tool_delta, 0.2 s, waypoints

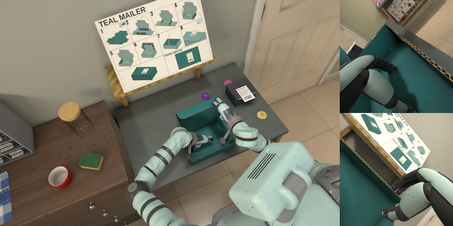R 94 880 575, -29 72 64, -29 -70 65, 38, tips 12 13 104, 18 63 105, 4 63 105. L 30 1103 502, 2 100 2, -91 3 -41, 81, tips 12 9 103, 17 -87 105, 3 -90 105. Base. Camera 1876, -10 84 54, 99 12 0

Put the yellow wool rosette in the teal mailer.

R486490483518510487502t500500500i500502500m500501500 L500502510499501500500t501500500i500498500m501501501 B500500500
